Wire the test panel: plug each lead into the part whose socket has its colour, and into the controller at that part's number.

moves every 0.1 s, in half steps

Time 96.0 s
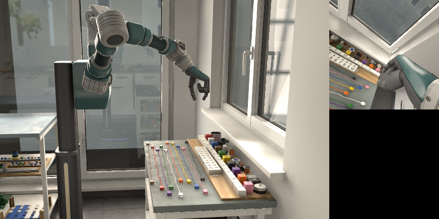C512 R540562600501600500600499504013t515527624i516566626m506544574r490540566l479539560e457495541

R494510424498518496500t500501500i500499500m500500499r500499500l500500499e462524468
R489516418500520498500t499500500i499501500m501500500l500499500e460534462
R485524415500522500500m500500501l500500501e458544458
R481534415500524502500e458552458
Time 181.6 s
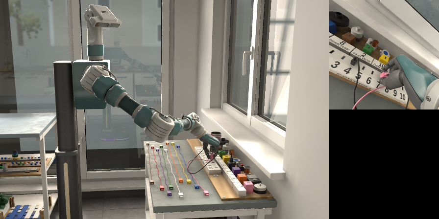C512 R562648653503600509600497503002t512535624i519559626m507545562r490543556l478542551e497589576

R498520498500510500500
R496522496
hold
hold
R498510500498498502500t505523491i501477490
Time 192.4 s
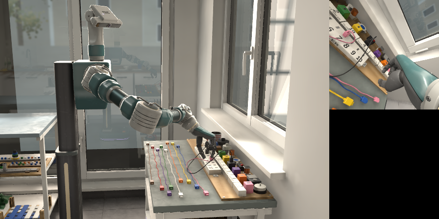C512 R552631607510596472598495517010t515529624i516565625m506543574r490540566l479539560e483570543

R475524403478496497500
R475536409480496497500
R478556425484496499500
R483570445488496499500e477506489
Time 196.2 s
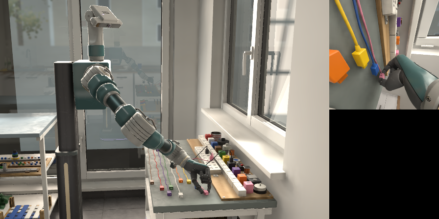C512 R545657577519569430597497523005t515532624i516560625m506544566r490541559l479541553e478582544

R504432500512502501500t501509498i501491498m500501498e492458472
R506424500524504505500m500500498r500501498e486446465
R510426497532504504500t501510497i502490497
R514434497534502504500t501509498i502491497m500500499r500501499
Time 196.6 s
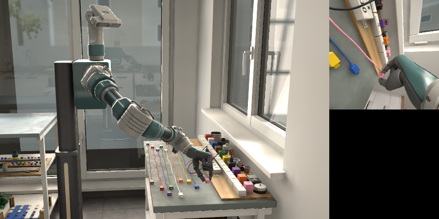C512 R547643577516579441598496520005t515532624i516560626m507545563r490542557l479541552e475572537

R520440497534502506500
R526446497534504506500i501492497
R532454496536504506500
R536460496536504506500
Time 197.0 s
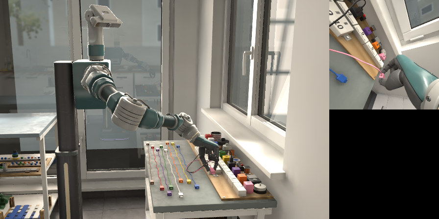C512 R552632577511592463599495516005t515532624i516560625m507545563r490542556l479541551e471564532

R540466496534504504500
R542472496534504504500
R546480495536502506500
R548484495536502506500
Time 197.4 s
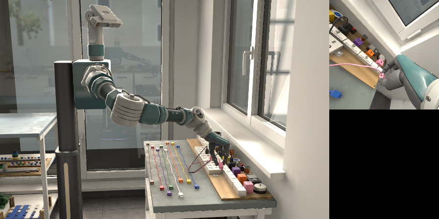C512 R560627577507599485599495513005t514533624i516560625m507545563r490542556l479541551e470561531

R550490497536504504500
R550492497534504504500
R552496495534504504500e527504517
R554500497536504504500e533510522
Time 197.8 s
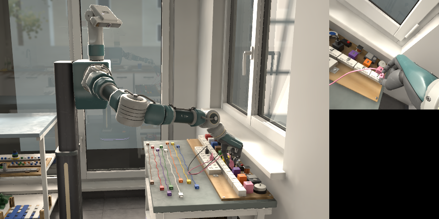C512 R573625577503599515600496508005t514533624i516560625m507545563r490542556l479541551e474562534

R558508497536504504500e538520530
R560516499534504504500
R556534499526502503500
R546550499518502501500t501511497i501490497
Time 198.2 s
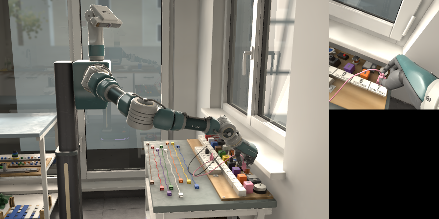C512 R586629576501593538600497505005t514533624i516560625m507545563r490542556l479541551e483568542

R528554500t502513496i502488496
R508546502502500500500t502515495i502486495
R498526502t502517494i503483494
Rt501510497i501489497r500501499l500501499
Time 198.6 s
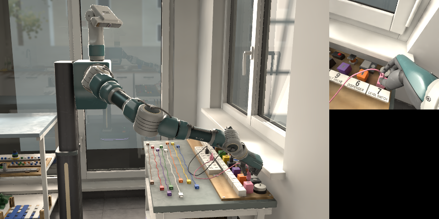C512 R590639576500591542600498505004t514533624i516560625m507545563r490542556l479541551e487575549

Rt501508497i501492497
Ri501491497
hold
hold
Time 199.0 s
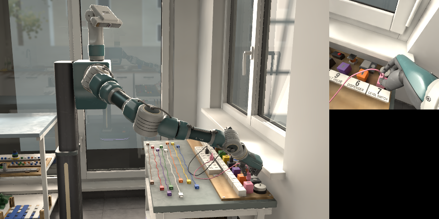C512 R590639576500591541600497504005t514533624i516560625m507545563r490543555l478542551e487575549

hold
R496496502
hold
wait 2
R498502500510502501500
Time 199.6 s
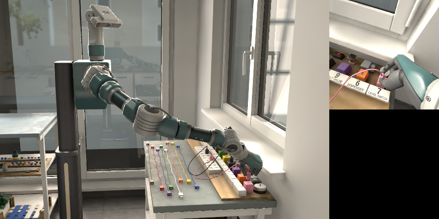C512 R590639576500591542600497504005t514533624i516560625m507545563r490543555l478542551e487574548

R498506496520502501500
R498510494520502501500
R498508496514502501500
R496504500508500500500
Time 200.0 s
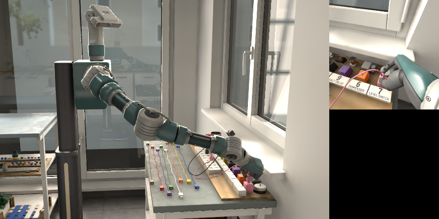C512 R590641575500585553600498502005t514533624i516560625m507545563r490543555l478542551e487579551

R496502502
R496500502500500500500
hold
hold
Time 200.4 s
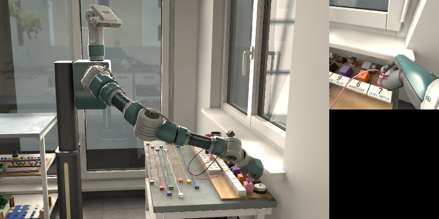C512 R590642575500584554600498503005t514533624i516560625m507545563r490543555l478542551e487579552

hold
R498500502486500499500t502510498i501490497
R498500500472500498500t502511497i501489496
R496500500466500496500t502512497
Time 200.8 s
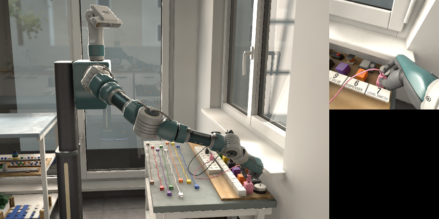C512 R590642575501589545600497503005t515533624i516560625m507545563r490543555l478542551e487577550

R496500500466500496500t501515495i502486495
R496500500466500498500t501518494i503484494e510466491
R498500502466502498500t500515495i502486495
R498500504466500496500t500512496i502488496
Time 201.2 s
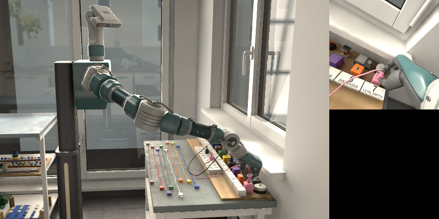C512 R590642574503598519600496504004t515533624i516560625m507545563r490543555l478542551e488570548

R496498504468500496500t500513496
R496498502480500497500t501516495i503485495
R496498504492500498500t501512497i502489497
R496500504498500500500
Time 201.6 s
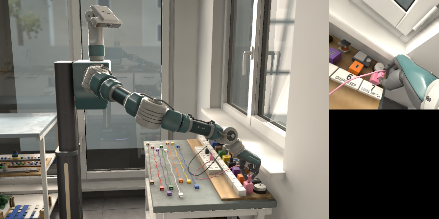C512 R590642574505600507600495505004t515533624i516560625m507545563r490543555l478542551e489568548

Rt501512496i501487495
Rt501511497i501488496
Rt501514495i502485494
Rt501512496i502489496
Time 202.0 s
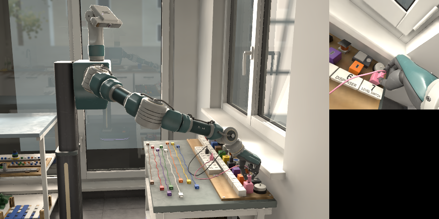C512 R590642574504600507600495505004t514533624i516559625m507545563r490543555l478542551e489568548

hold
hold
R496498504t501511497
R496500504500498500500
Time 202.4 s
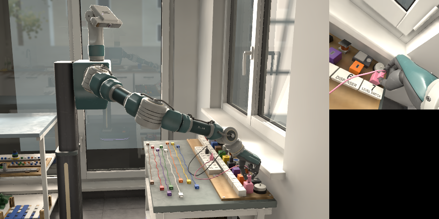C512 R590642574504600507600495505004t514533624i516560625m507545563r490543555l478542551e489568548

R496502504500496500500
R496502502500494498500
R498504502500494498500t501514496i502487496
R496504502500498500500t502517494i503484494
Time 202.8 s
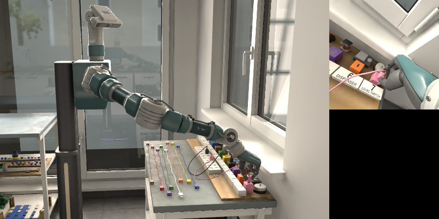C512 R590643574505600507599494508004t514533624i516560625m507545563r490543555l478542551e489568548

R494504504500510500500t502519493i503482493
R494506504500512500500t503521492i503479491
R496506502500498500500t503523491i503476490
R496506502t504524490i504475489
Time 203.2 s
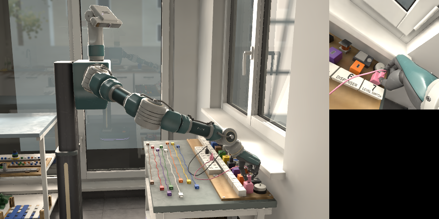C512 R590643574505600508600494506003t513534623i517559625m507545563r490543555l478542551e489568548

R496508502498506500500
R494508504498510500500
R494510504500496500500e504498504
R496512502500490500500t508522491
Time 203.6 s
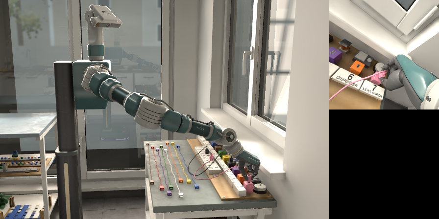C512 R590643574506600507600493505001t510536622i520560625m507545563r490543555l478542551e489568548

R496510502500498500500
R496512504500504502500
R496512504t510522491i501475488
hold
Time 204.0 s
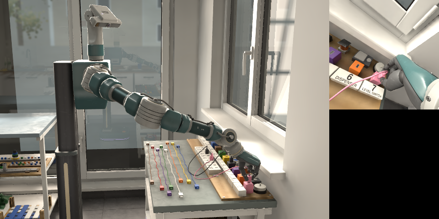C512 R590643574506600508600494504003t512534623i516559625m507545563r490543555l478542551e489568548

R494510504498500500500i502476489
hold
R496510504
hold
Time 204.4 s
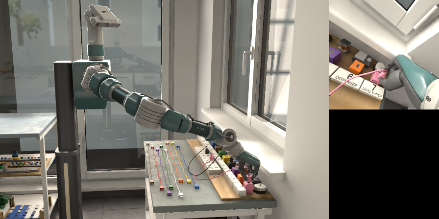C512 R590643574506600507600493504003t515533623i516559625m507545563r490543555l478542551e489568548

R496510504500498502500t507531486i506471485
R496512504500492502500t507533485i507469484
R496514506
R496516506500502500500
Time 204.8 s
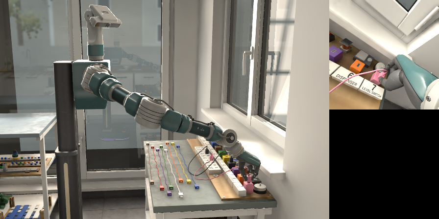C512 R590644574506600507600494507003t515534623i516559625m507545563r490543555l478542551e489568548

R496520506500508500500
R496522506500508502500
R494526508
R494528508498498502500t504533484i506469483
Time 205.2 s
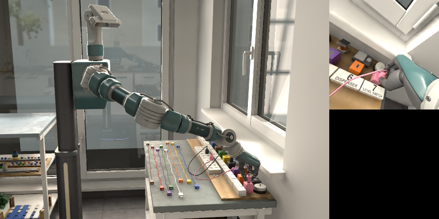C512 R590644574507599508600493502003t515533623i516559624m507545563r490543555l478542551e490568549

R494530506
hold
hold
R494518506
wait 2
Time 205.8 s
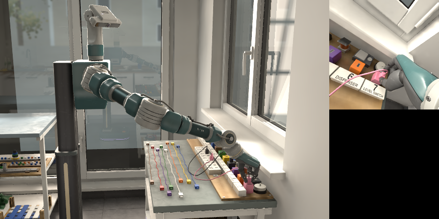C512 R590645574506600507600493503003t513534623i517559624m507545563r490543555l478542551e490569549

R494520506
R494522506
hold
R494520504
R496510504
R496498502
R498494502
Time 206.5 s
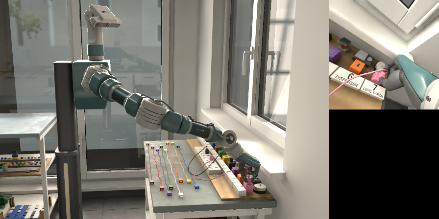C512 R590645574506600507600494503003t514534623i517559625m507545563r490543555l478542551e490569549

R496490504
R496490504
hold
hold
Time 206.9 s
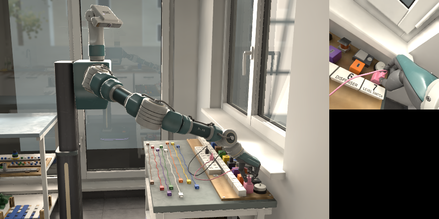C512 R590645574505600507600495504003t514534623i517559625m507545563r490543555l478542551e489568548

R498496504
R498498502t504526490i504476489
R498500502t501509497i501491497
Rt500499500i501500500
